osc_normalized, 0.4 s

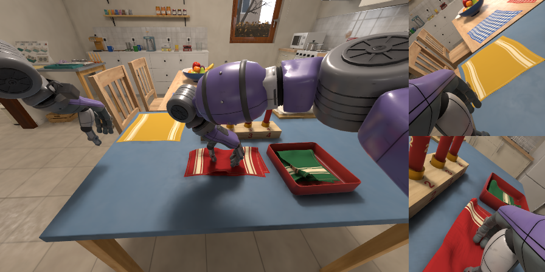R 565 -81 15, 1 -1 -100, -2 -100 1, 43, tips 15 19 124, 21 77 125, 4 77 125, -13 73 122. L 588 273 103, 0 0 -100, -100 2 0, 40, tips 15 -19 125, 21 -75 125, 4 -74 126, -13 -75 122. Base. Camera 235 -5 335, 82 -4 -57, -5 -100 0

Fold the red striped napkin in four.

[0.000, 0.000, 0.000, 0.000, 0.000, 0.000, 0.11, 0.002, 0.081, -0.005, 0.000, -0.037, 0.006, 0.000, -0.008, 0.003, 0.000, 0.000, 0.000, 0.000, 0.000, 0.000, 0.000, 0.000, 0.000, 0.16, 0.000, 0.000, 0.000, 0.000, 0.000, 0.000, 0.000, 0.000, 0.000, 0.000, 0.000, 0.000, 0.000, 0.000, 0.000]
